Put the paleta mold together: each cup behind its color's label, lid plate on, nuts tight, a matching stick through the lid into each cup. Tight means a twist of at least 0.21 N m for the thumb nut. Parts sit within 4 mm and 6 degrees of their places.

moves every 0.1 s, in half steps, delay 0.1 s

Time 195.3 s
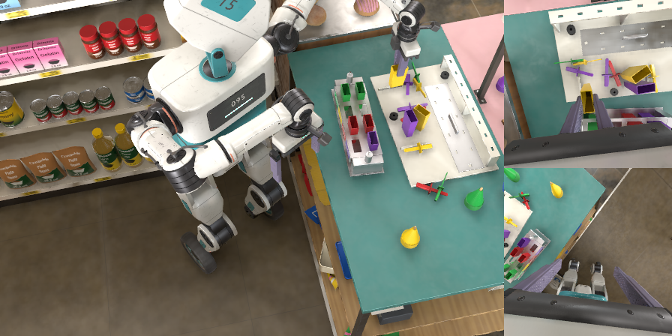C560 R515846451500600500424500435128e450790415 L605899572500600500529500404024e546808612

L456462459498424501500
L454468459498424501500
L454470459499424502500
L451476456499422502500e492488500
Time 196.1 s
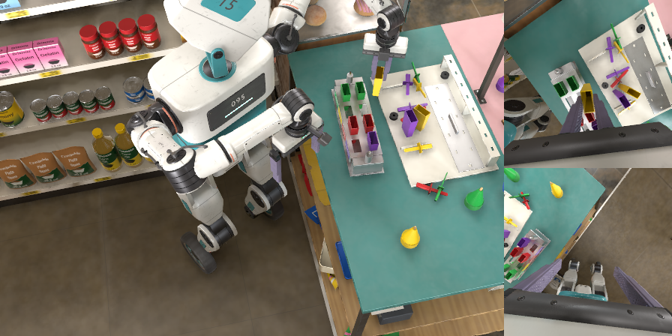C560 R515846451500600500424500435128e450790415 L584886554500600500599500488024e540799612

L468558469498478499500
L482556484498492501500
L495540494
L501522498
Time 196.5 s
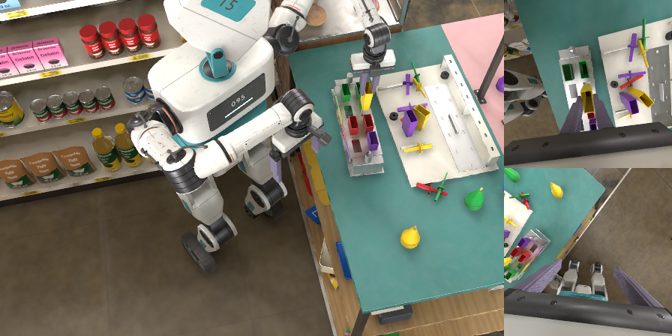C560 R515846451500600500424500435128e450790415 L576895547500600500599500511024e545800609

L500506500
hold
hold
L500500500
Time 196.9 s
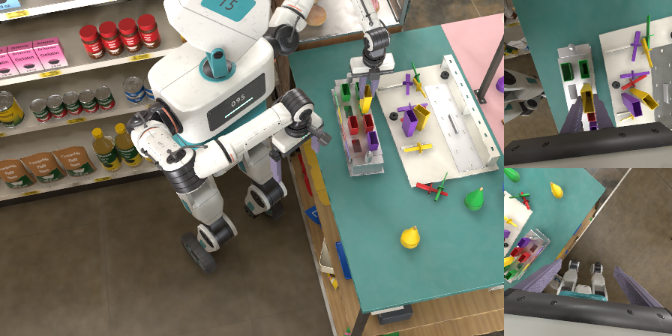C560 R515846451500600500424500435128e450790415 L576898547500600500599500511024e546801609

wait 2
L501506498
L501514498
L501516498
L500518500
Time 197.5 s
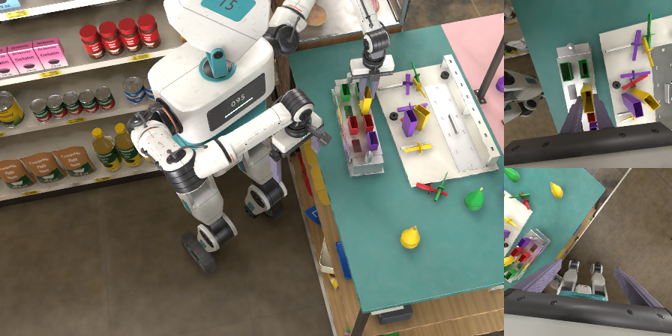C560 R515846451500600500424500435128e450790415 L576900546500600500599500511024e547802609

L500526500
L500536500
L500544500
L500548500
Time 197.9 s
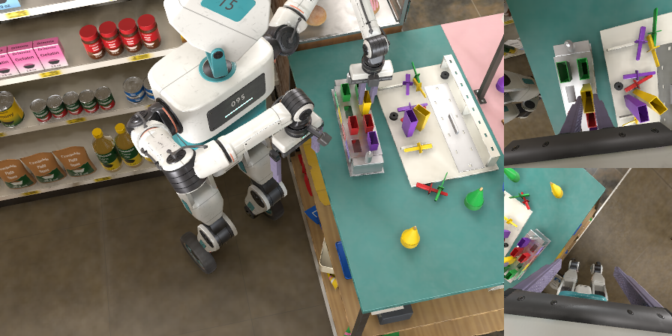C560 R515846451500600500424500435128e450790415 L576907546500600500599500511024e550804608

L500542500
L500532500
L500516500
L500504500
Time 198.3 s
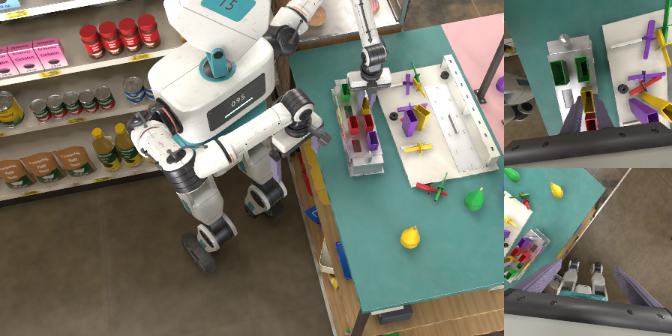C560 R515846451500600500424500435128e450790415 L576915546500600500599500511024e554807606

hold
hold
hold
L500500500500500500515
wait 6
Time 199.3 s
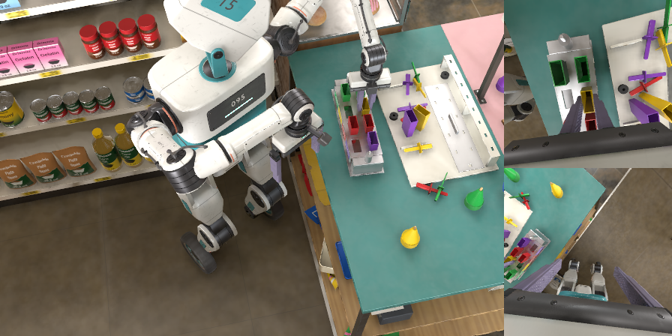C560 R515846451500600500424500435128e450790415 L576915546500600500599500511032e554807606

hold
hold
hold
hold
L500482500
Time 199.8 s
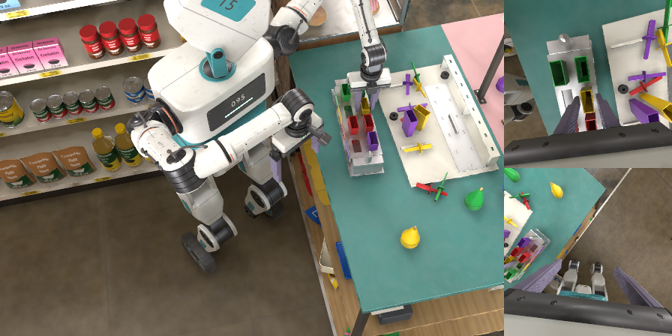C560 R515846451500600500424500435128e450790415 L576915546500600500599500511039e554807606

L502460501500502500534
L514444496500514500500
L528440490499532502500
L542454486499552502500
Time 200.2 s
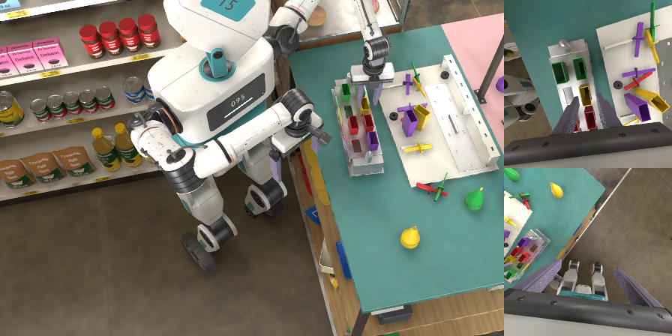C560 R515846451500600500424500435128e450790415 L578906546500600500600500503054e551805607

L550472482499568502500
L552484480499576502500
L552486480498578501500
L554488481498578499500
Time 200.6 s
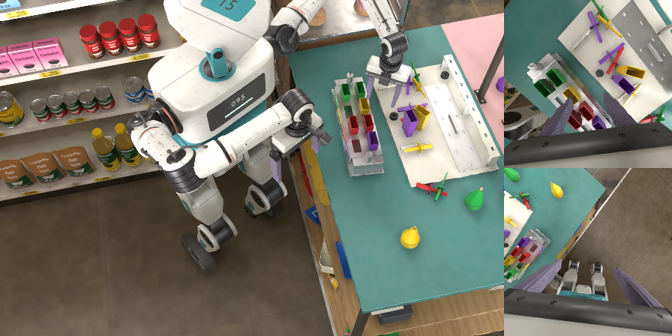C560 R515846451500600500424500435128e450790415 L589900542498600499588502453073e555810606

L554490481498578499500
L556492482498578501500
L559496478498574501500
L570504476498554499500
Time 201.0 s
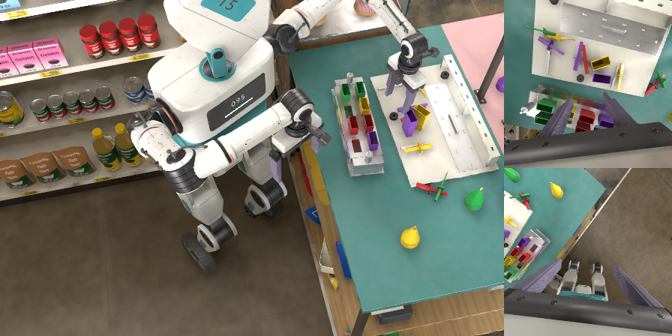C560 R515846451500600500424500435128e450790415 L602897537496600499546501411073e563821601

L575516475499532498500
L550528482499516498500
L519534491
L502522499
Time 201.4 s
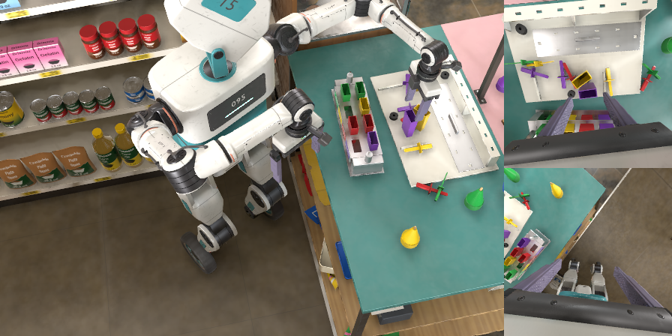C560 R515846451500600500424500435128e450790415 L614902533495600499525500403073e570836593

hold
hold
hold
hold
L500514500501500496500
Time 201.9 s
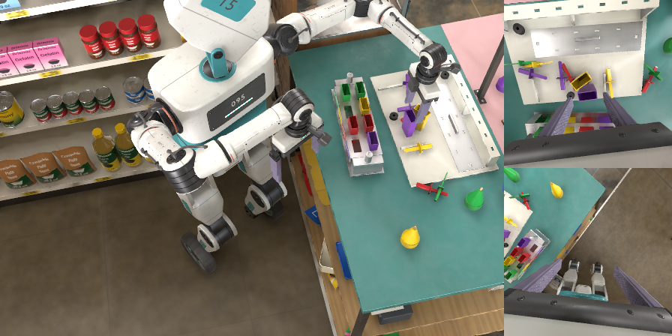C560 R515846451500600500424500435128e450790415 L614904533496600499526500403073e570836593

L499530498502500492500
L499538498502498494500
L498538499
L500532500
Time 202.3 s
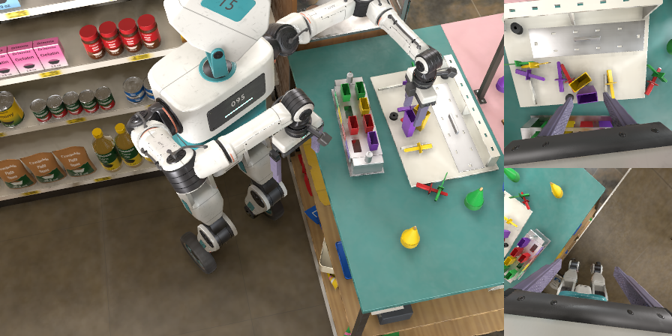C560 R515846451500600500424500435128e450790415 L614909532500600500526500404073e570836593

L498526499
L498516499
hold
hold
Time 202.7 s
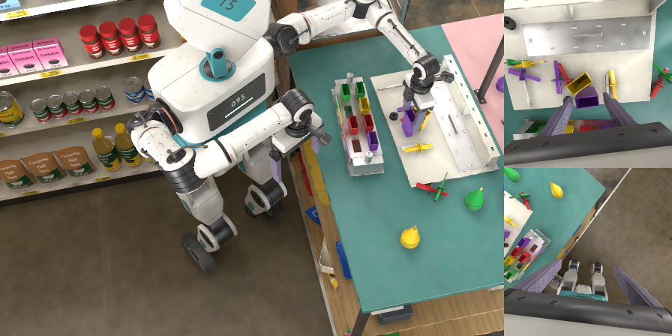C560 R515846451500600500424500435128e450790415 L613915532500600500526500404073e570838593

L500498500500500500473
hold
hold
hold
hold
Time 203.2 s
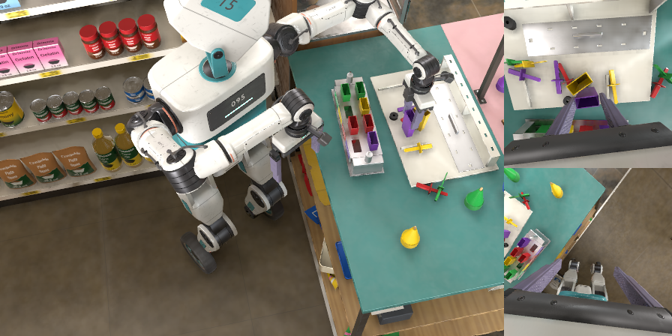C560 R515846451500600500424500435128e450790415 L613915532500600500526500404051e570838593

hold
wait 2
L500482500
L500462500
L496438499500502500500
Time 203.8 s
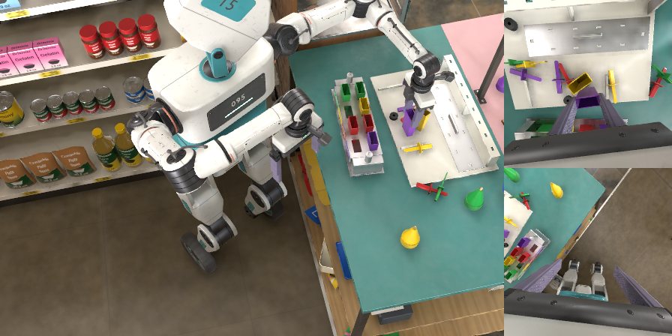C560 R515846451500600500424500435128e450790415 L613912532500600500527500404051e570837593

L487420494
L467412484500504500500
L442416472499508502500
L421432463502510501500
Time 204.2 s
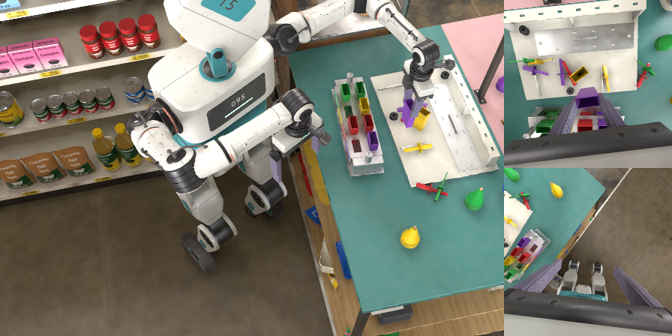C560 R515846451500600500424500435128e450790415 L608894530500600500524500403051e569834594

L408450457502510501500
L401466453499510502500
L398480450499510502500e517522472
L398500450499510502500
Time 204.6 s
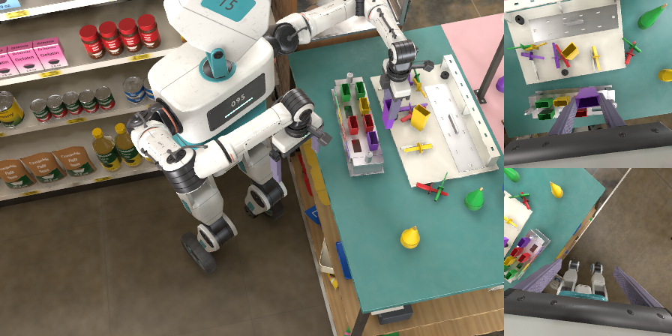C560 R515846451500600500424500435128e450790415 L588884520501600500516500401051e571835592

L402520451499508502500
L423546464
L451562477499502502500
L474558488499502504500
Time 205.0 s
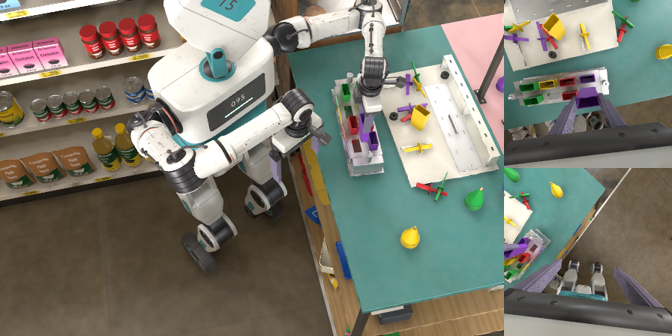C560 R515846451500600500424500435128e450790415 L569890511501600500512500401051e574842584

L491544495
L500524500
hold
hold
